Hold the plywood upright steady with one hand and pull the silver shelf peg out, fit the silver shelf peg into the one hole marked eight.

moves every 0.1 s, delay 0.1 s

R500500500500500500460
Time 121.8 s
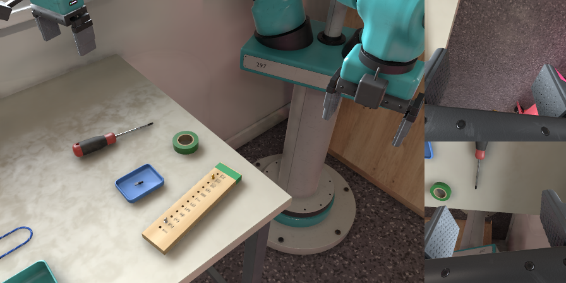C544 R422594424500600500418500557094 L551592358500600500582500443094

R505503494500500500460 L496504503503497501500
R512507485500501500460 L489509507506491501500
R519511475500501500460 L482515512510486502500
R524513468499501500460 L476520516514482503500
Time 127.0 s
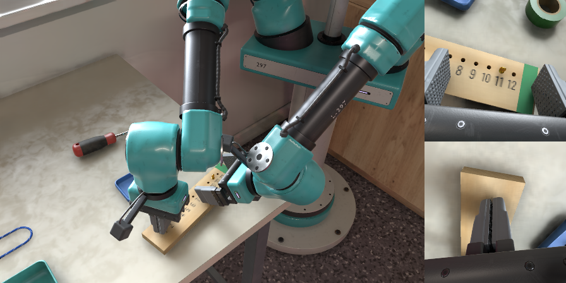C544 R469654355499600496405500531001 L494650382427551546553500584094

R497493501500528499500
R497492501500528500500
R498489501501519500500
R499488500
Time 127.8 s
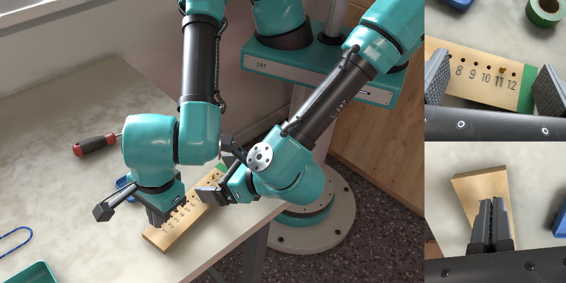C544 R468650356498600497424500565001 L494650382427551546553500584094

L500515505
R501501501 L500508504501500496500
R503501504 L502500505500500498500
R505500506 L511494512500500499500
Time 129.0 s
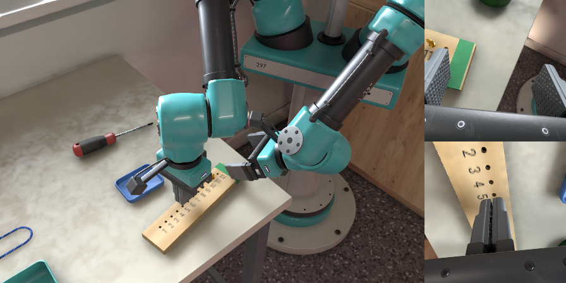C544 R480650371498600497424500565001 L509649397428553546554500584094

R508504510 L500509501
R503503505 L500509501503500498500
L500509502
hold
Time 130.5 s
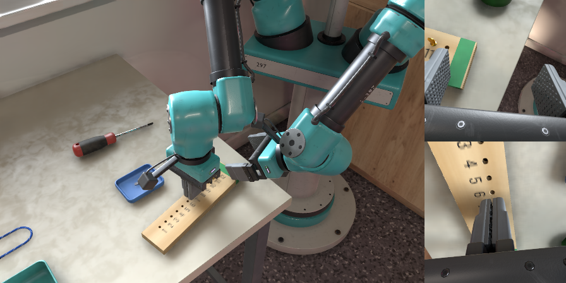C544 R483652374498600498424500565001 L509650397427552545553501585094

R500510500
R500512500
R500513500
R500513500
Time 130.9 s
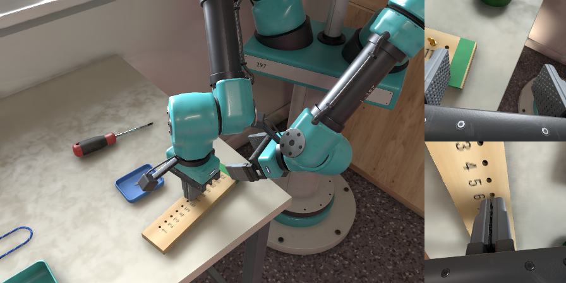C544 R483654374498600497424500565001 L509650397427552545553501585094

R500510500
R500505500
R501500500
R501499500
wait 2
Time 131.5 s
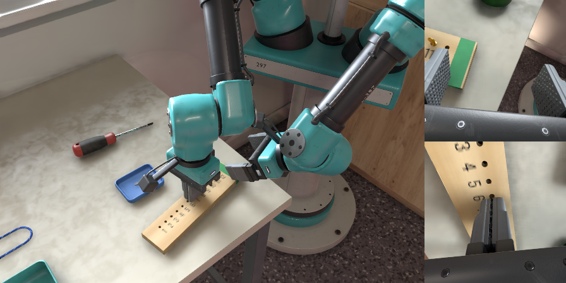C544 R483654374498600497424500565001 L509650397427552545553501585094

R500499500500500500515
hold
hold
hold
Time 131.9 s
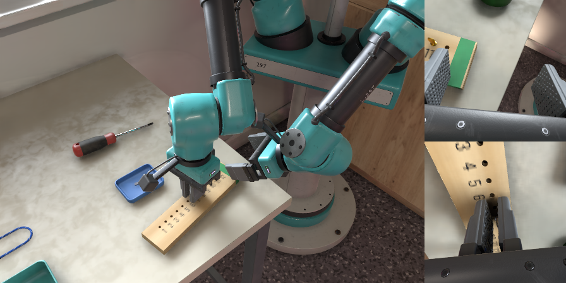C544 R483654374497600497424500565015 L509650397427552545553501585094

R500496500 L500506502503500497500
R500489500 L499501502501500498500
R499479501 L501489501
R498469503 L505473498501500498500
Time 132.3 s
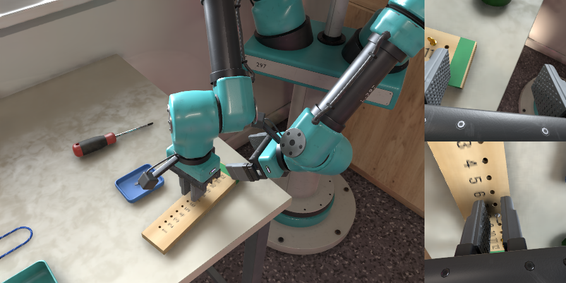C544 R483651374498600497424500565016 L510650397427552545553501585094

R497464506 L511463493
R495463509 L516461490
R493468510 L519467488
R493473512 L520472488
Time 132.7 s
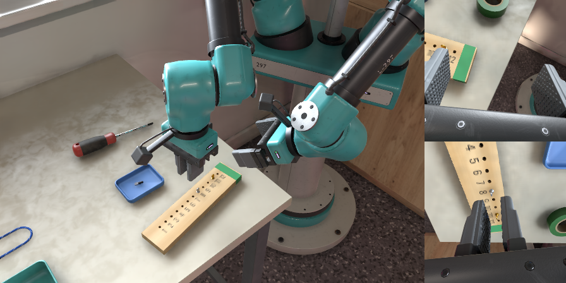C544 R482637377498600497424500565016 L514636395428553545553500585094

R495483509 L514482491
R497492505 L506492496
hold
hold
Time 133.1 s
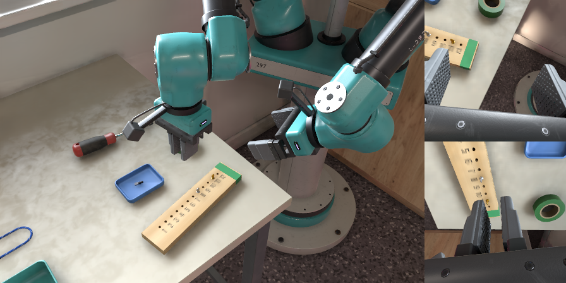C544 R480629381498600497424500565016 L520627391428553545553500585094

hold
hold
hold
hold
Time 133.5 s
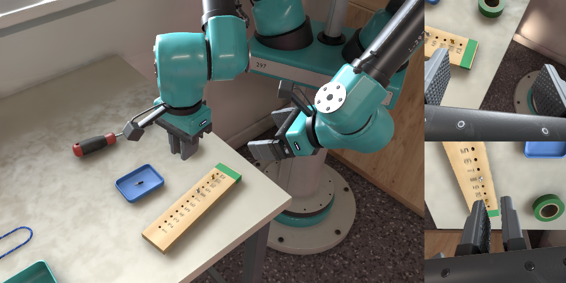C544 R480629381498600497424500565016 L520627391428553545553500585094

hold
hold
hold
hold
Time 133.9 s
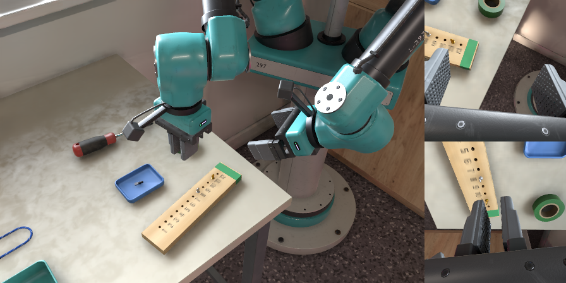C544 R480629381498600497424500565016 L520627391428553545553500585094

done
